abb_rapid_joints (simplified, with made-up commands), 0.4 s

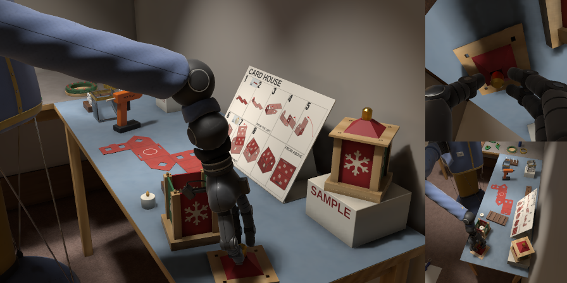R joints 105 26 -125 73 -55 12 41, 1017 -223 58, 24 5 -97, -18 98 1, 34, tips 0 -29 177, 15 28 178, -15 28 178. Torso joints 610. Base. Camera 1301 -1001 644, -37 84 -39, 92 40 -1
MoveAbsJ [105.1,25.6,-124.8,73.0,-54.9,12.1,40.7], v10, fine, tool0;
g_MoveTo 34.4;
Set_thumb [0.0,-29.2,176.8];
Set_index [15.2,27.6,178.2];
Set_middle [-15.2,27.8,178.5];
Set_torso [610.1];
Set_base [0.0,0.0,0.0];

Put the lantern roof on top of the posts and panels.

MoveAbsJ [104.9,25.5,-124.8,72.9,-54.7,11.9,40.7], v10, fine, tool0;
g_MoveTo 28.1;
Set_thumb [0.0,-23.2,176.8];
Set_index [15.2,22.6,178.2];
Set_middle [-15.2,21.8,178.5];
